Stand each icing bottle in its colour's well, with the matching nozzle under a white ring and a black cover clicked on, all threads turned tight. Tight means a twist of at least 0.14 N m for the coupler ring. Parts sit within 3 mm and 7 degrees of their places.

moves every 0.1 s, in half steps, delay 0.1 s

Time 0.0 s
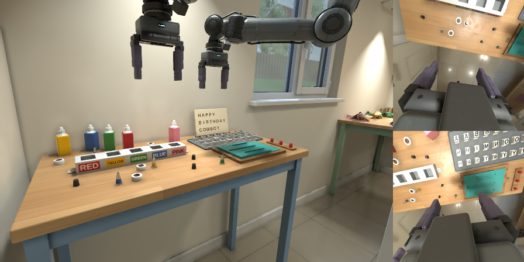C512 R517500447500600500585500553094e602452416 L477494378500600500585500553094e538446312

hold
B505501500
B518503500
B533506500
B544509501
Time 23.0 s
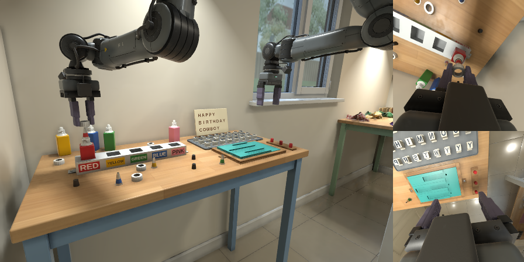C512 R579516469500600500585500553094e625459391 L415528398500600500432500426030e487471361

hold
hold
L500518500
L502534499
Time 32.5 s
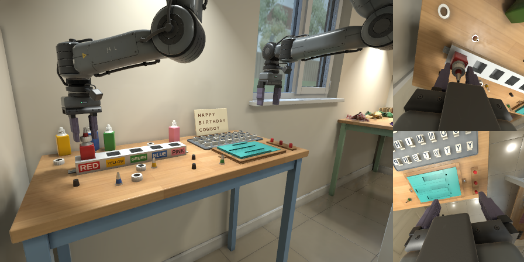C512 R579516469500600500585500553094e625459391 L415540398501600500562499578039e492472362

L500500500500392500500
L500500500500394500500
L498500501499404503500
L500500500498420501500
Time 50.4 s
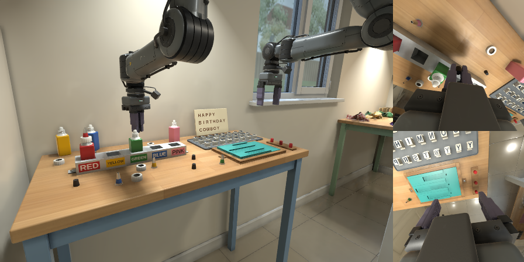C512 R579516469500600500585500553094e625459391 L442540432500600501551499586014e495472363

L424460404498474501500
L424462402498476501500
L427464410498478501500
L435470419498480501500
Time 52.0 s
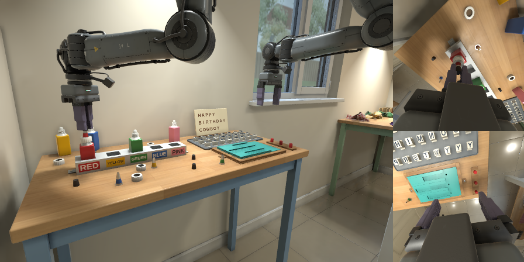C512 R579516469500600500585500553094e625459391 L415532398500600500522500598014e498472367

L500518500
L503522501
L503526501
L503526501
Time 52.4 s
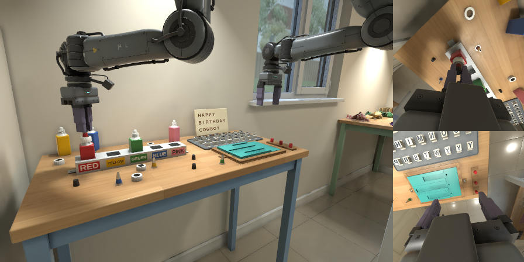C512 R579516468500600500585500553094e625459391 L415533398500600500522500598014e497472366

L504522500
L505510502
L504500500
L504498498
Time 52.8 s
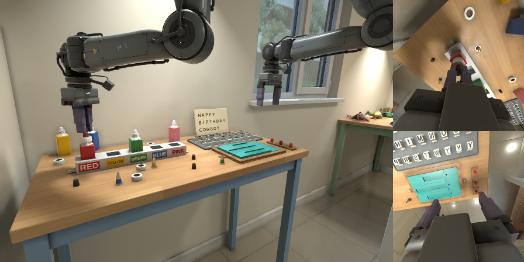C512 R579516469500600500585500553094e625459391 L415534398500600500522500598014e497472366

hold
R500500500
hold
L500498500500500500520
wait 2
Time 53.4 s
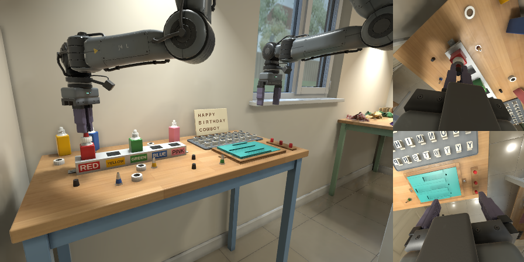C512 R579516469500600500585500553094e625459391 L415534398500600500522500598014e497472366

hold
hold
hold
L501496502
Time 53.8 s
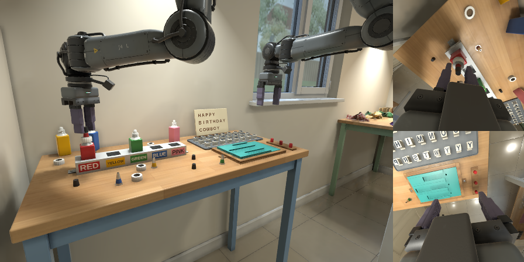C512 R579516469500600500585500553094e625459391 L415533398500600500522500598034e497472366

L501478502
L505462502500498500500
L525470505500492504500
L552488509500484509500
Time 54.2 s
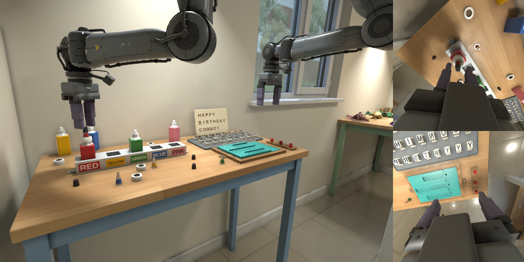C512 R579516469500600500585500553094e625459391 L416529398500600500521500598034e499472368

L580506510500476513500
L594518516503472519500
L594522516503474519500
L588522517500476518500e443460345
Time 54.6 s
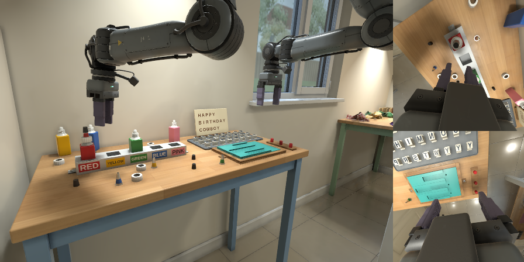C512 R579516469500600500585500553094e625459391 L431529401489599500505501600034e511470350

L584522517499476516500e391454367
L584522514500476513500
L586522513499478512500
L595524513498476510500
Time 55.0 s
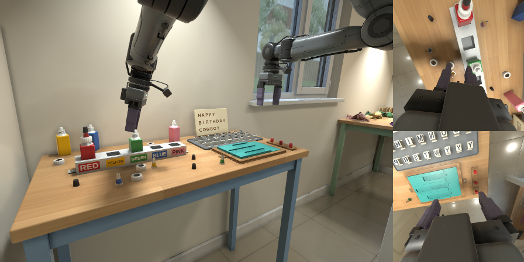C512 R579516468500600500585500553094e625459391 L451533405477597496486500599034e490461322

L603526511499470507500
L610528512501468502500
L614528514502470495500
L616528518503470489500
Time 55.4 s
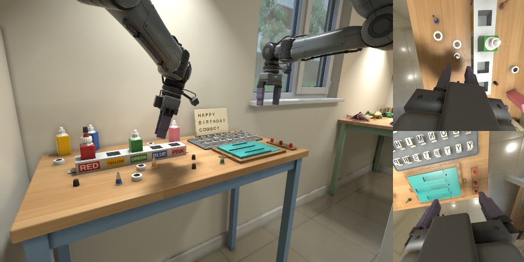C512 R579516469500600500585500553094e625459391 L474539407473596490465499594034e468459329

L619528519508468485500
L619530521511468483500
L619530521512470480500
L608526520513474482500
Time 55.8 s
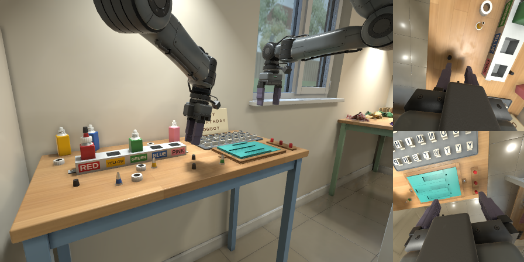C512 R579516469500600500585500553094e625459391 L501545411485598490443500582034e479465336

L593524517515476485500e556508500
L568522514512482489500e542504498
L546520510507488492500e534502500
L526514507504492495500
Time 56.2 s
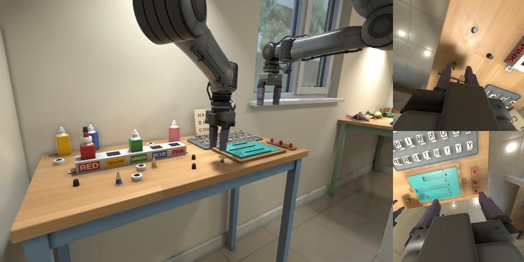C512 R579516469500600500585500553094e625459391 L521551415498600498429500571034e492468337

L510510502
hold
hold
L499526498
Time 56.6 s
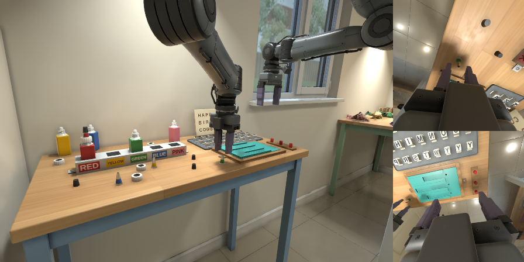C512 R579516469500600500585500553094e625459391 L525553416500600500427500568034e495468337

L499552498
L500548500
L500532500
L500516500
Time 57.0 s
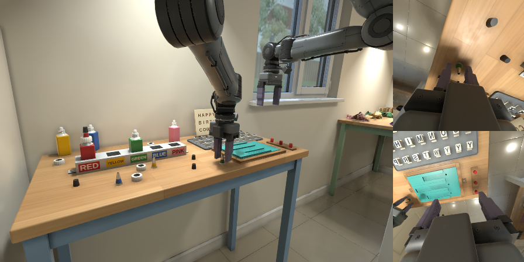C512 R579516469500600500585500553094e625459391 L525562416500600500427500568034e499468339

L500506500
hold
hold
L500498500500500500478
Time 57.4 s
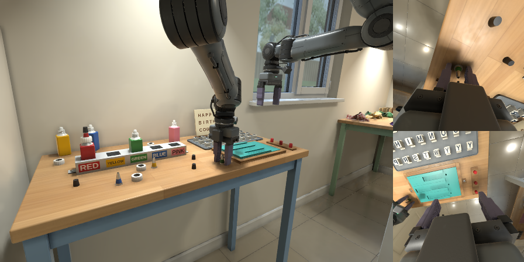C512 R579516469500600500585500553094e625459391 L525564416500600500427500568034e500468339

hold
L500500500
hold
hold
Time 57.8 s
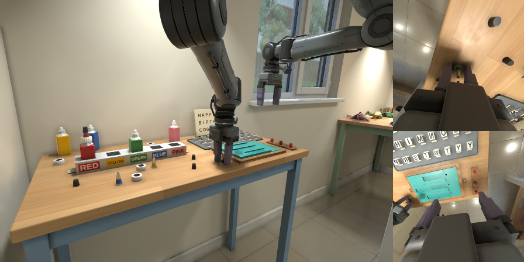C512 R579516469500600500585500553094e625459391 L525564416500600500427500568025e500468339

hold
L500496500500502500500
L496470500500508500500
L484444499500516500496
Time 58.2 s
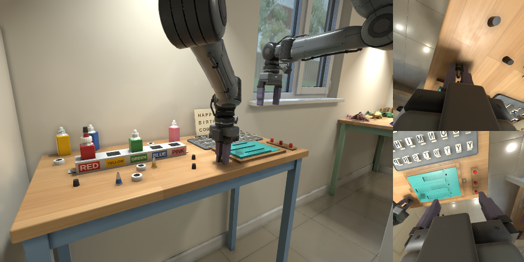C512 R579516469500600500585500553094e625459391 L525563416500600500428500569016e500468339

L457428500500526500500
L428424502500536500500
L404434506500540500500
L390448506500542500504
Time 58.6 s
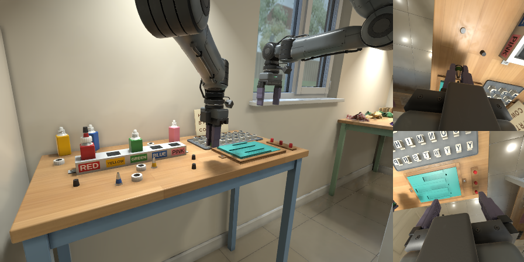C512 R579516469500600500585500553094e625459391 L513547416500600501445499584017e493466333

L385460504498542501500
L382468504498542501500
L378474505500542500500
L378476504501540502500
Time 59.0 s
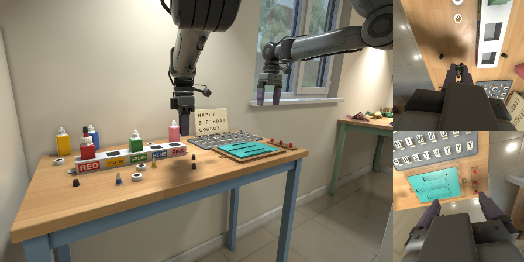C512 R579516469500600500585500553094e625459391 L487538417501600500475500597016e504465330

L378478504499540503500
L378480505499540503500
L392482505500538500500
L407486504500532500500
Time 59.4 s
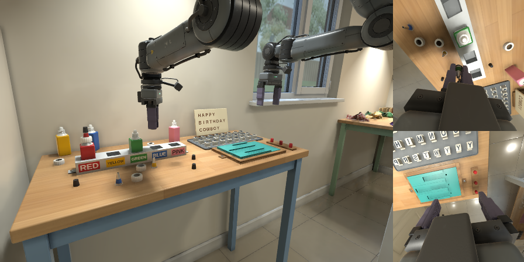C512 R579516469500600500585500553094e625459391 L461533418500600500506500600016e514468345

L429494503499524503500
L452502503499516503500
L477506499
L494504501500502500500
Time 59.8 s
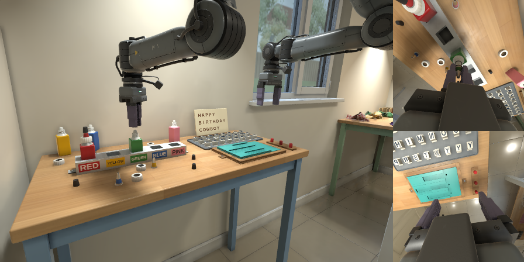C512 R579516469500600500585500553094e625459391 L447533418500600500522500598016e510471356

hold
hold
L503518501
L504532500
